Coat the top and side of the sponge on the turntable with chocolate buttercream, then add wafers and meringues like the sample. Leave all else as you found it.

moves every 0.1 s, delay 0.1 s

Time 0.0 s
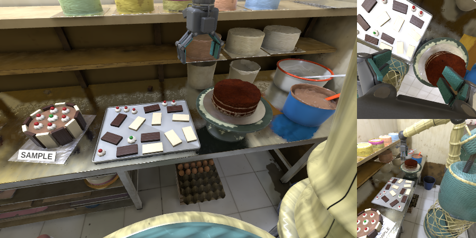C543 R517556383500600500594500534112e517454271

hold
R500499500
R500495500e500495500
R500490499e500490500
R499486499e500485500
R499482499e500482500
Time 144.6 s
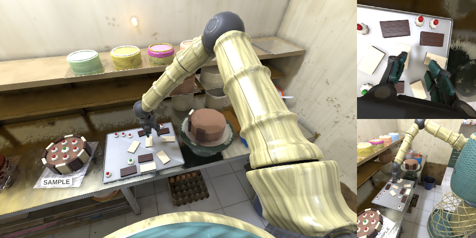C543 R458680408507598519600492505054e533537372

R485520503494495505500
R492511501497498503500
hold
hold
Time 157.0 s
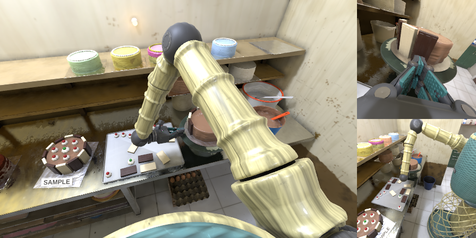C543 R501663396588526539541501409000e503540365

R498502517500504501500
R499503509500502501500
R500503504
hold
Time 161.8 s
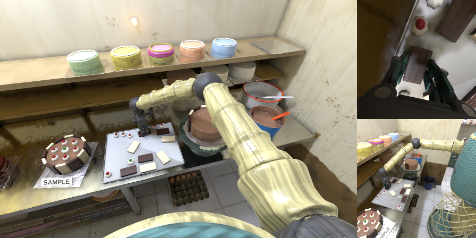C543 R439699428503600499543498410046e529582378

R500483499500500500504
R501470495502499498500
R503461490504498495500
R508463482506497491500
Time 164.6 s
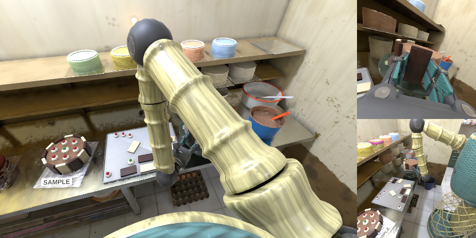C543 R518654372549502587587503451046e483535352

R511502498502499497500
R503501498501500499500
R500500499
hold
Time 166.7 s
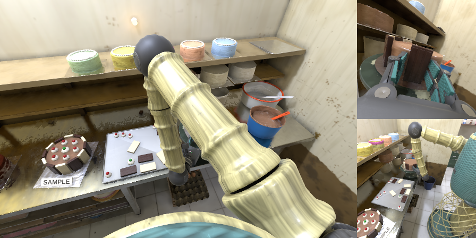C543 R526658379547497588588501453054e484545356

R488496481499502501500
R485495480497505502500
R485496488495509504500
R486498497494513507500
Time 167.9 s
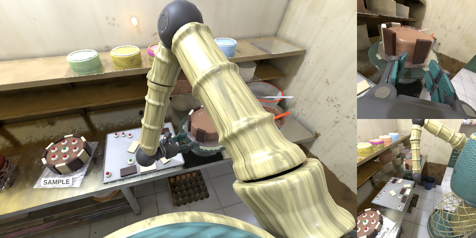C543 R509656372578531555556507417054e503527359

R487504502496514511500
R487505502496514511500
R487506502496514511500
R487506502497514512500
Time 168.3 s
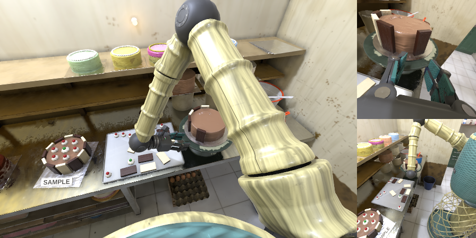C543 R503658373581547535536508407054e513526363

R488506502498514512500
R488507502499514512500
R488508502499514512500
R488509502499514512500
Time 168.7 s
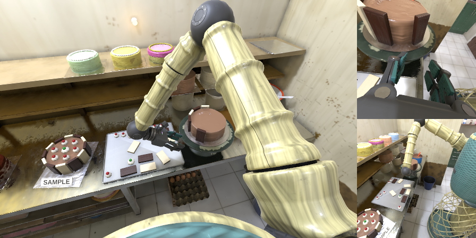C543 R498661374577562516514509401054e524528367

R488509502500514512500
R488510502500514512500
R488511502501513513500e526511508
R489511503502513513500
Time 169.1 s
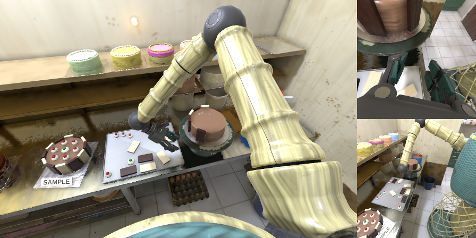C543 R492665375565576499488508401054e536533371

R489512502502514512500
R489513502502513512500
R488513503503513512500
R489513503504514513500
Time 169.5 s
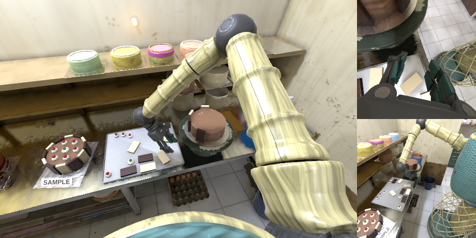C543 R487670376551586490470507405054e543536373

R490514502505514513500
R490515502505513512500
R489515502506513511500
R490515503506513512500
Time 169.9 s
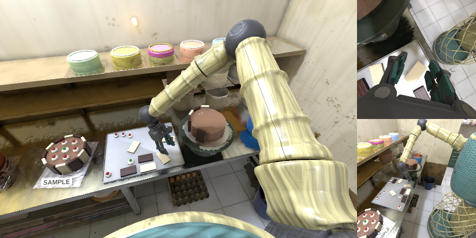C543 R482676377531594488450506414054e551540375

R490516503507513512500
R491517502507514511500
R491517502508514511500
R491517503508513510500
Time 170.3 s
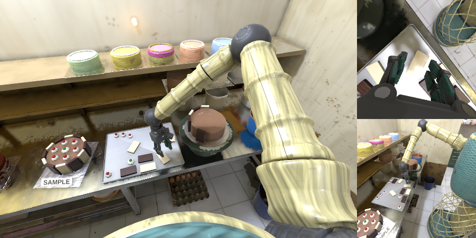C543 R478683379513599492432503427054e556543375

R493514502507510508500
R495510501505507506500
R497505500503503503500
hold
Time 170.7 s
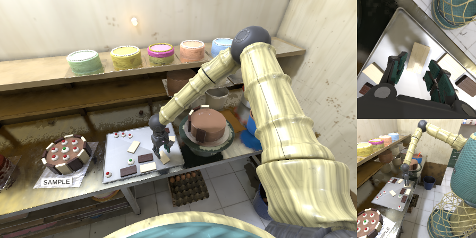C543 R475689380500600500421500439054e556544376

hold
hold
R500507500
R500515500
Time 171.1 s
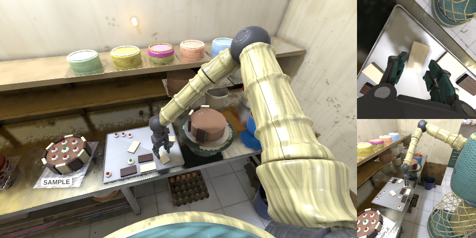C543 R474690380499600502421500439054e556544376

R500519500
R500519500
R500514499
R499508499
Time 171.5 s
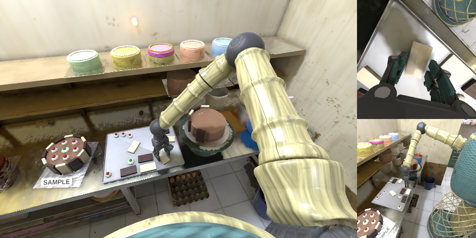C543 R474697380500600501421501439054e553549377

R499504500
hold
hold
R500499499500500500488
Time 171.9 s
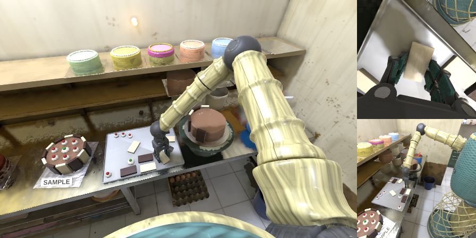C543 R474700380500600501421501439054e552551378

hold
hold
R500500500500500500493
R500499500
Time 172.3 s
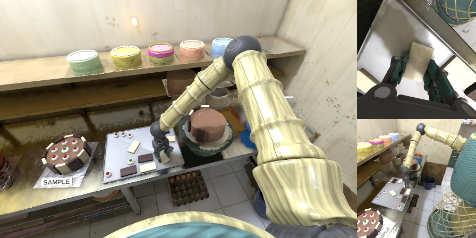C543 R474699380499600501421500439046e552551378

R500492500
R500483500
R501471498499498499500
R503463497496496497500
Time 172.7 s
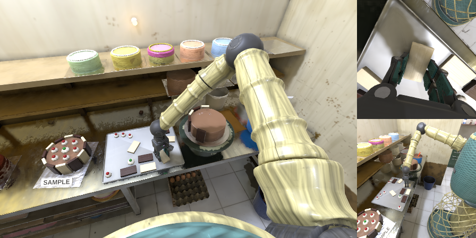C543 R474696380499600502421500439046e554548377

R506467495493494494500
R508475494491491492500
R509480493490489491500
R509481494489488490500
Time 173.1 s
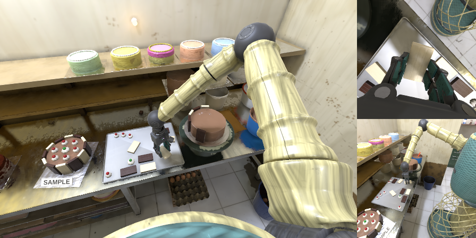C543 R477682378507600494427501432046e558541375

R509481494489488489500
R510483494490488488500
R509483495491488487500
R509484495492487487500
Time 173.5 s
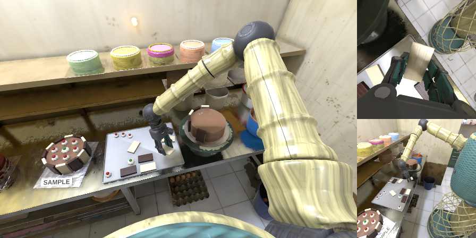C543 R482673375527594481442500418046e555540375

R510485496493487487500
R510486496493488487500
R510486497493488487500
R510487498494487486500
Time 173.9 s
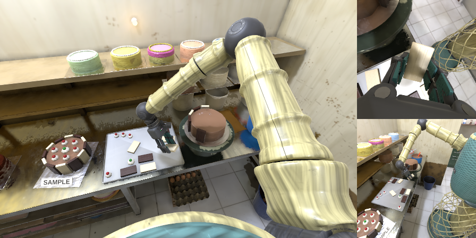C543 R486668374545587479456501410046e549538374

R510488499495487486500
R509489499496487486500
R509489500497487486500
R509490501497487486500
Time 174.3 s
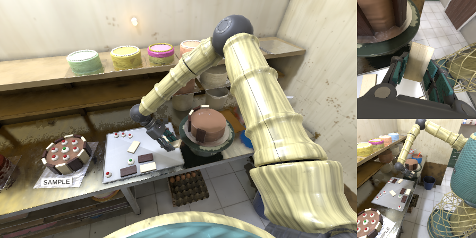C543 R490662373565574483475501403046e538536373

R509491502498487486500
R509491502499487486500
R509492502499487486500
R509493503500486486500
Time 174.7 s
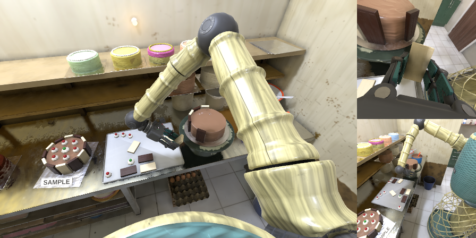C543 R495658374582557498496501400046e524535370

R509494504501486486500
R508495505501486486500e462494487
R508496506502487487500e455491482
R508496506503487487500e460495483
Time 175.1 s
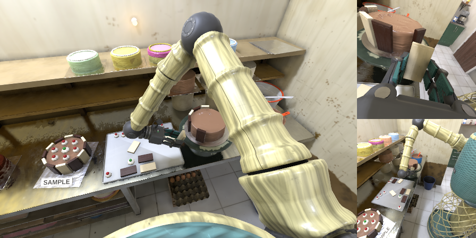C543 R498656376590541514515501401046e514534366

R508497506503486488500
R509499508504486488500
R509500508504486488500
R507501508505486488500
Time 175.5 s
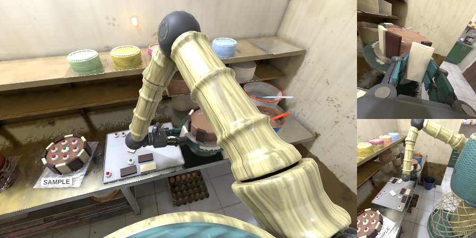C543 R502655379591522534534501406046e499533361

R506501508505487489500
R505501507505489491500
R504501505503492495500
R503501503502495497500
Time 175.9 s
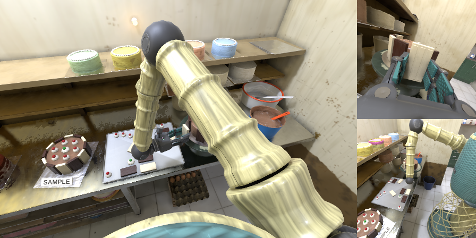C543 R505655383586505551551501414046e489538357

hold
hold
hold
hold
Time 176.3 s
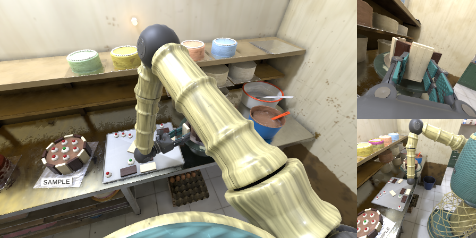C543 R506656383583501555555501417046e487539356

R506502503
R512504507500501500500
R515505509
R514505509500501500500
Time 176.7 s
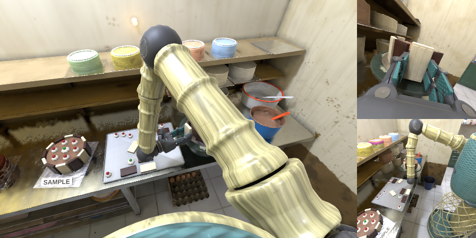C543 R509657385584501554554501416046e489540357

R510505507
R506504504
R503502501
R501501500500500500510
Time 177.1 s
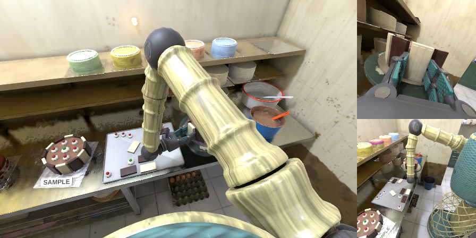C543 R513659388584501554554501416046e491541359

R500500500500500500509
hold
hold
R499500499
R495500496
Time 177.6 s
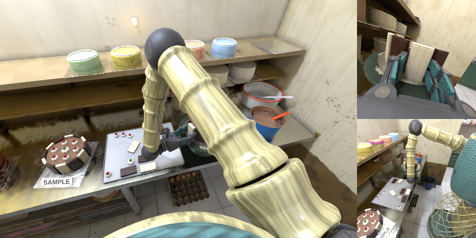C543 R513659388584501554554501416055e491541359

R491501494
R489503493
R490504494
R494503496500499500500
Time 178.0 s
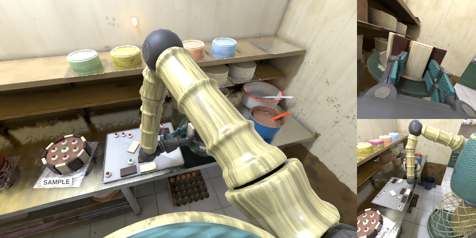C543 R510660386584501554554501416055e489542359

hold
hold
R500500500500500500461
hold
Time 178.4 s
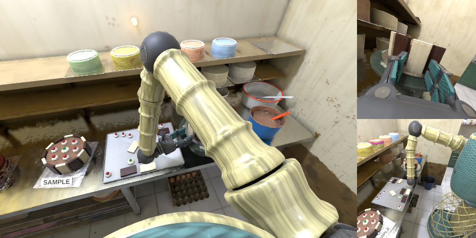C543 R509660385584501555555501416055e488543358

hold
R500499500
hold
hold
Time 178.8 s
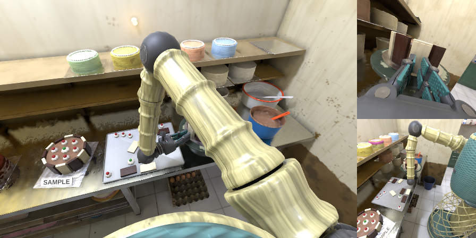C543 R509660385584501555555501416016e488543358

R501500500
R505500503
R508500505
R509500506
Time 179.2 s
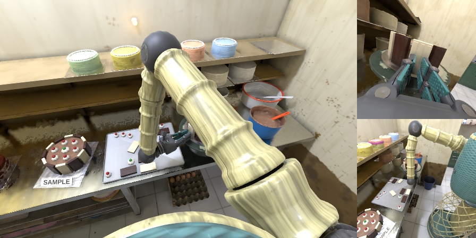C543 R510660386584501555555501416016e488543358

R508500505
hold
R501499500
R500499500
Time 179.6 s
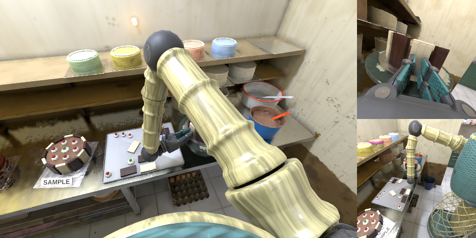C543 R513661388584501555555501416016e490543359

hold
R499500499
R491498492500500500497
R482496484499500501500
R482495475497499505494
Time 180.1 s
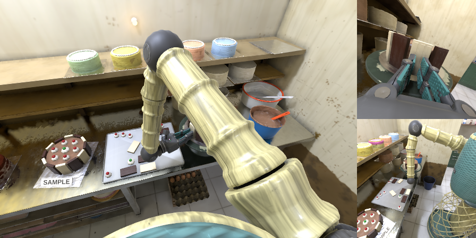C543 R511660386584501555555501416014e489543359

R489496470495497508487
R503497472493496511500
R515498478491496513500
R524498488491496513500
